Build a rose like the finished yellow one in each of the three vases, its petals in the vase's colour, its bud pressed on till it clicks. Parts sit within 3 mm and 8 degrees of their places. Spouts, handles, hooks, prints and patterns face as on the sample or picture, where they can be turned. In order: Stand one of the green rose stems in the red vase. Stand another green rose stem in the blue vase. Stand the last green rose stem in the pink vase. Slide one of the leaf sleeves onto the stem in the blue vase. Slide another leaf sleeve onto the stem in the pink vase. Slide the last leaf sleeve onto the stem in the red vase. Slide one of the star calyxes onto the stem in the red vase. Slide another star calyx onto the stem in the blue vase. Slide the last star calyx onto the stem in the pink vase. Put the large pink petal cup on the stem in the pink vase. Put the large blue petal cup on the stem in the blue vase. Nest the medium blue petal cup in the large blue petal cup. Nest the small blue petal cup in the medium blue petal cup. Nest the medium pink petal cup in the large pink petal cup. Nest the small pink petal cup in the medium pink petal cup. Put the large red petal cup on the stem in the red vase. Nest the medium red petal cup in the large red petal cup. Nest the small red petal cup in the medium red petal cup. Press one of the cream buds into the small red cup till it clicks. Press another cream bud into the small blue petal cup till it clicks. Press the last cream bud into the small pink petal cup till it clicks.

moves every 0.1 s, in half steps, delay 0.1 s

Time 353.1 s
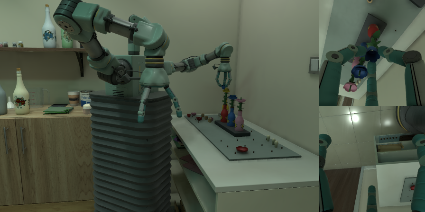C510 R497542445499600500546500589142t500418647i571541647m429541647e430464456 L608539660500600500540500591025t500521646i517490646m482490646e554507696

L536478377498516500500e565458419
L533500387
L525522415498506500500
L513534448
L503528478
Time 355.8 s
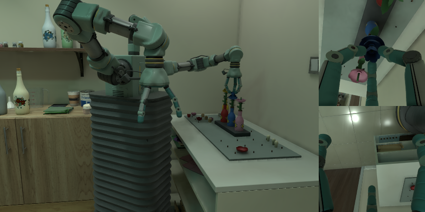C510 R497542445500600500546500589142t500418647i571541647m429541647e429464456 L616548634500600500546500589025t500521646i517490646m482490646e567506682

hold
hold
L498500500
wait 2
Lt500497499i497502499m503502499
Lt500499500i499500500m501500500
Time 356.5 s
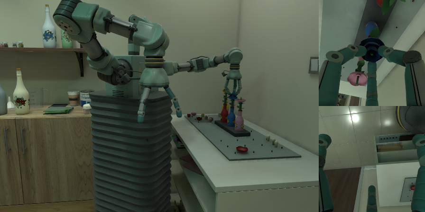C510 R497542445500600500546500589142t500418647i571541647m429541647e429464456 L616550634500600500546500589025t500521646i517490646m482490646e567507683

Lt500502500i501499500m499499500
Lt500503500i502499500m498499500
Lt500504500i503498500m497498500
Lt500507500i507496500m493496500
Lt500510500i510494500m490494500
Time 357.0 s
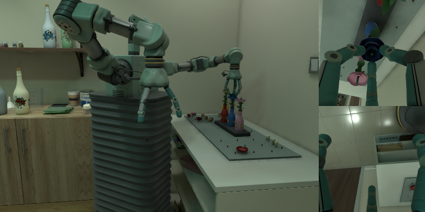C510 R497542445500600500546500589142t500418647i571541647m429541647e429464456 L616550634500600500546500589031t500525647i520489646m480489646e567507683

Li509495500
Lt500505500
hold
hold
Lm499500501
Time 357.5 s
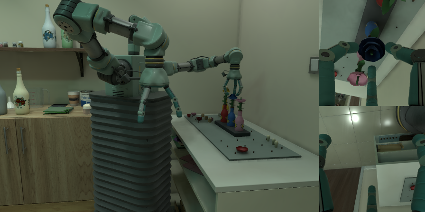C510 R497542445500600500546500589142t500418647i571541647m429541647e429464456 L616550634500600500546500589053t500535647i530483646m470483646e567507683

L498488501
L497472503
L490456514
L481444537
L466450566500496500500
L450466597500492500500
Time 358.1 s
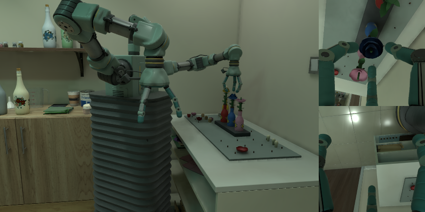C510 R497542445499600500546500589142t500418647i571541647m429541647e429464456 L614544637500600500546500589054t500535647i530483646m469483647e566505684

L438490619500486500500
L434510630500482500500
L433522632500480500500
L436532631500480500500
L436536629500480502500
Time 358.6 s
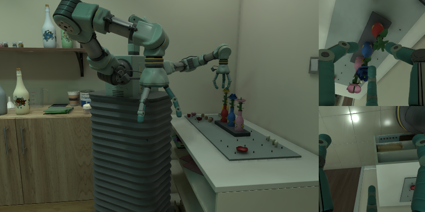C510 R497542445500600500546500589142t500418647i571541647m429541647e429464456 L603543661501600500537500593054t500535647i530483646m469483647e551507699

L437540627501480502500
L435542626501480502500
L435546624502480500500
L435550624500480500500
L437552625500478500500
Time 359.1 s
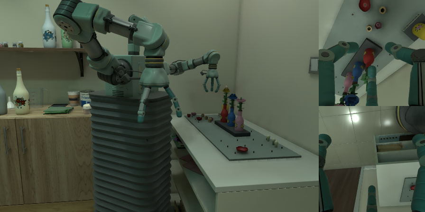C510 R497542445500600500546500589142t500418647i571541647m429541647e430464456 L590552686500600500524500597054t500535647i530483646m469483647e531514712

L437556623500478500500
L440560621502478500500
L441566617502480500500
L441572615500480500500
L443580610500480500500
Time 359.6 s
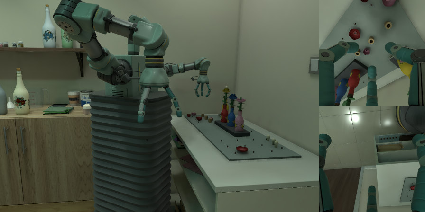C510 R497542445500600500546500589142t500418647i571541647m429541647e430464456 L579565711500600500509500600054t500535647i530483646m469483647e512519718

L446588604500480498500e444544503
L454598590502484499500e457552498
L461608575502486499500e468556494
L471602553e481550493
L482586533e489540493
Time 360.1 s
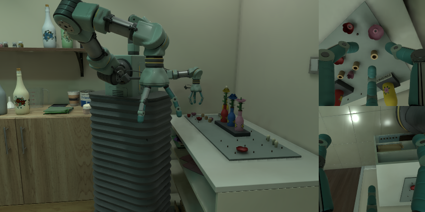C510 R497542445500600500546500589142t500418647i571541647m429541647e430464456 L569584730500600500497500600054t500535647i530483646m469483647e500528718

L490558514500498500500e499532494
L495530505e501518496
hold
hold
hold
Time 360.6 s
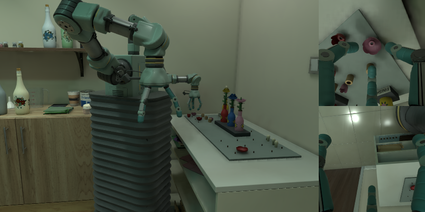C510 R497542445499600500546500589142t500418647i571541647m429541647e430464456 L568594733500600500496500600054t500535647i530483646m469483647e499534717

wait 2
L498510500
L500522500
L498534500
L500536500
L498534501
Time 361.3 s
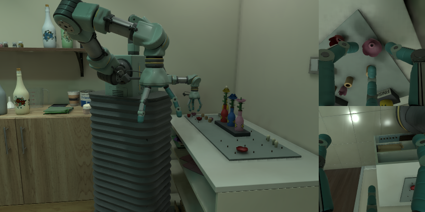C510 R497542445499600500546500589142t500418647i571541647m429541647e430464456 L568597733500600500496500600054t500535647i530483646m469483647e499535717

L498528500
hold
L498508500
hold
hold
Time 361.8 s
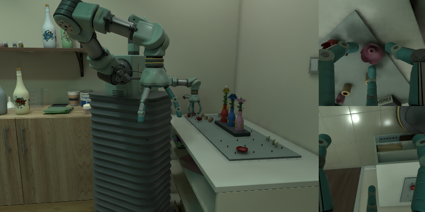C510 R497542445499600500546500589142t500418647i571541647m429541647e430464456 L568603733500600500496500600054t500535647i530483646m469483647e500537716

L498496500
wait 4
L496496499
hold
hold
hold
Lt500496500i497502500m505502500
Lt500495500i496502500
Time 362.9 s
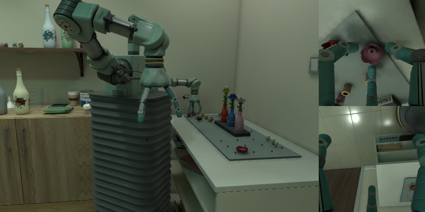C510 R497542445499600500546500589142t500418647i571541647m429541647e430464456 L568603733500600500496500600054t500535647i530483646m469483647e500537716

Lt500495500m505503500
Lt500495500i496502500m505503500
Lt500495500i496502500
Li496502500
Lt500498499i498501499m504502498
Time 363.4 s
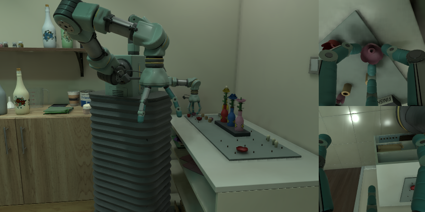C510 R497542445499600500546500589142t500418647i571541647m429541647e430464456 L567603733500600500496500600040t500527647i525485647m476486647e500537716

Lt500495498i494504498m509505497
Lt500494497i492505497m510506496
hold
Lm508505497
hold
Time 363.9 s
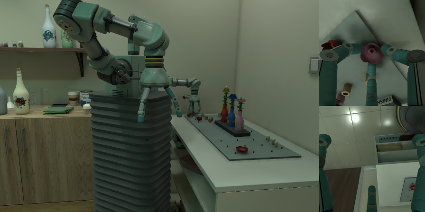C510 R497542445499600500546500589142t500418647i571541647m429541647e430464456 L567603733500600500496500600038t500527646i525486646m477487647e500537716

L498494500
L499482498
L501466494
L506444483e501480504
L512428468e507474506
L521414445500502500500e515470506
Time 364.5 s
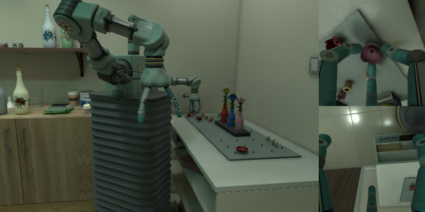C510 R497542445499600500546500589142t500418647i571541647m429541647e430464456 L568599732500600500496500600038t500527646i525486646m477487647e499535717

L530408425500504500500
L537408408500506500500
L541412399500508500500
L542418393500508500500
L545422391500508500500
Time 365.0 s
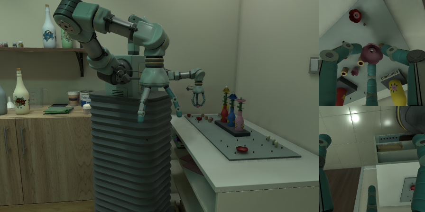C510 R497542445499600500546500589142t500418647i571541647m429541647e430464456 L574582718500600500498500600038t500527646i525486646m477487647e504529718

L545424390500508500500i491503497e570474490
L546426388498508500500
L546428386498508500500
L547432384498508501500
L547434384500508502500
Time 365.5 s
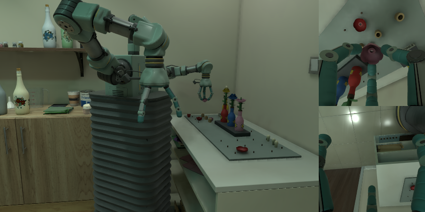C510 R497542445499600500546500589142t500418647i571541647m429541647e430464456 L584567696500600500504500600038t500527646i524486646m477487647e518522716

L547434384500508500500
L547436384500508500500
L547436382498508500500
L547438382498508500500
L547438382498508500500
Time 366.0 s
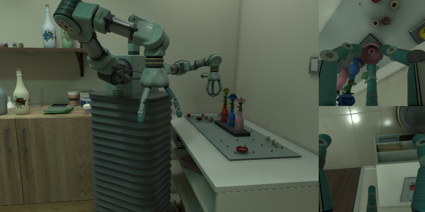C510 R497542445499600500546500589142t500418647i571541647m429541647e430464456 L594555672500600501509499600038t500527646i524486646m477487647e537514709

L549440382500508500500
L549442380500510500500
L549444380500508500500e589446414
L548446378500508500500e584444407
L548448378499508498500
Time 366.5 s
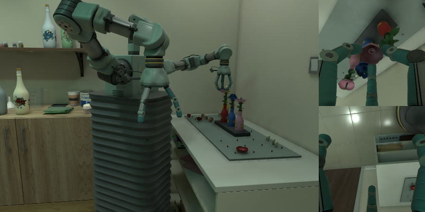C510 R497542445499600500546500589142t500418647i571541647m429541647e430464456 L604543648499600500515500599038t500527646i524486646m477487647e556504695

L548450376499508498500t500495499i492505497m508504497
L550456376499508498500
L550464376500506500500
L549482380
L545500390500504500500
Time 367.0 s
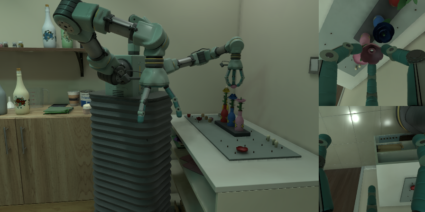C510 R497542445499600500546500589142t500418647i571541647m429541647e429464456 L615534623500600500520500598038t500527646i525486646m477487647e570494675

L532520417
L520530449
L507526479
hold
hold
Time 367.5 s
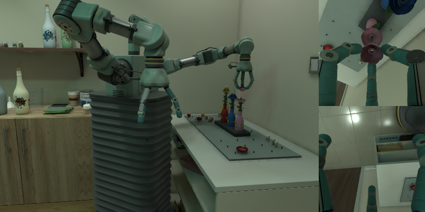C510 R497542445500600500546500589142t500418647i571541647m429541647e429464456 L621537607499600501522500598038t500527646i525486646m477487647e577494660

hold
hold
hold
hold
L500498502
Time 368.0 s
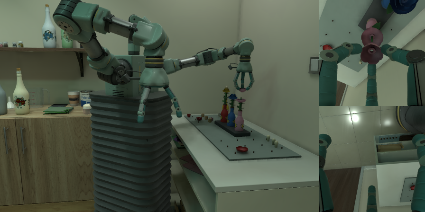C510 R497542445500600500546500589142t500418647i571541647m429541647e429464456 L621538607500600500522500598038t500527646i525486646m477487647e577495660

L499498504
hold
Li491503496
hold
hold
L497508503500496502500
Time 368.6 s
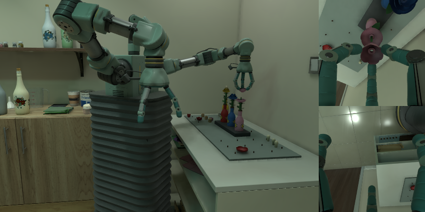C510 R497542445500600500546500589142t500418647i571541647m429541647e429464456 L622538607500600500522500598038t500527646i524486646m477487647e577495660

L495520505501492506500
L494532507501492506500
L495538505501492506500
L495534505
L495530503
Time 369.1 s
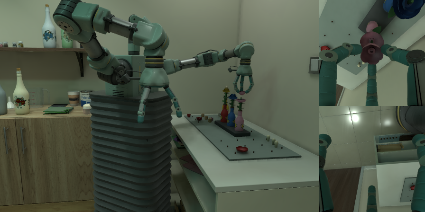C510 R497542445500600500546500589142t500418647i571541647m429541647e429464456 L621543608496600500518500598038t500527646i524486645m477487647e578497660

L496528501
L498530501
L498530501
L498528501
L498520501i492504498
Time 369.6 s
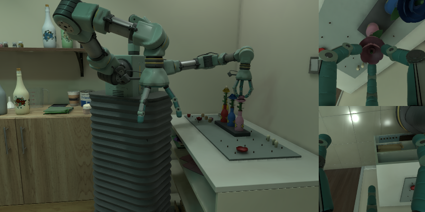C510 R497542445500600500546500589142t500418647i571541647m429541647e429464456 L621550608496600501517500599038t500527646i524486645m477487647e578501661

L498510501
hold
hold
Lt500496499i494503498m506503498
Lt500499499i498501499m502501499
Lt500501500i501500500m499500500
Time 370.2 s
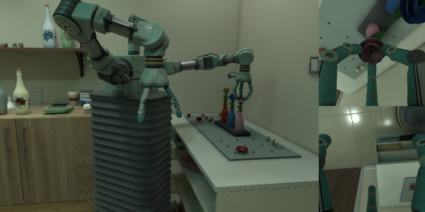C510 R497542445500600500546500589142t500418647i571541647m429541647e429464456 L621552608496600500517500599039t500527647i525486646m477487647e578503662

Lt500502500i502499500m498499500
Lt500503500i503498500m497498500
Lt500504500i503498500m497498500
Lt500504500m496497500
Lt500503500
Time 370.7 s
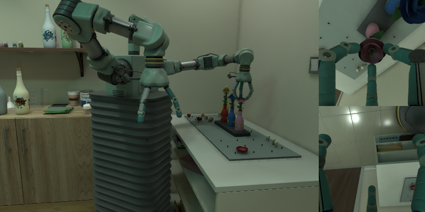C510 R497542445500600500546500589142t500418647i571541647m429541647e429464456 L621552608496600500517500599047t500531646i528484646m473485647e578503662

hold
Lt500501500
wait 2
L498496501
L498482501
L497466505
L493444519
L487432538
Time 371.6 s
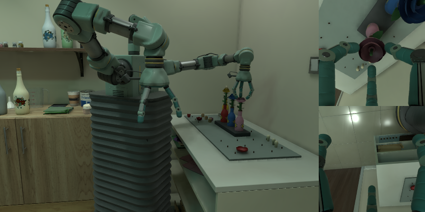C510 R497542445500600500546500589142t500418647i571541647m429541647e429464456 L621550608496600500517500599051t500534647i529484646m471483647e578502662

L477430571500502500500
L466440599
L461458620500504500500
L456474631498504500500
L455488635498506500500
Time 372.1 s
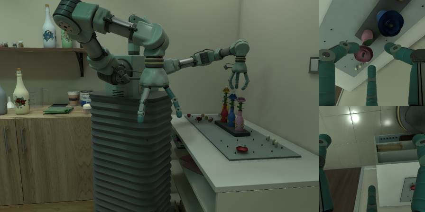C510 R497542445500600500546500589142t500418647i571541647m429541647e429464456 L617538622496600500518500598051t500534647i529484646m471483647e572496672

L455496637500506498500
L455504637
L453512635500504498500
L454522633500504498500
L456534631500506498500
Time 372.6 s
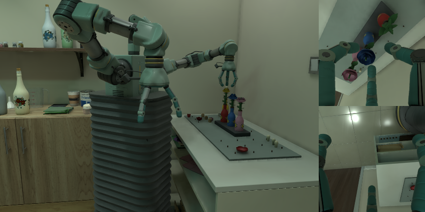C510 R497542445500600500546500589142t500418647i571541647m429541647e429464456 L608538649497600500521501598051t500534647i529484646m471483647e557500692

L457550626
L459564618500506500500
L462582606500506500500
L467596595500506498500
L473610580
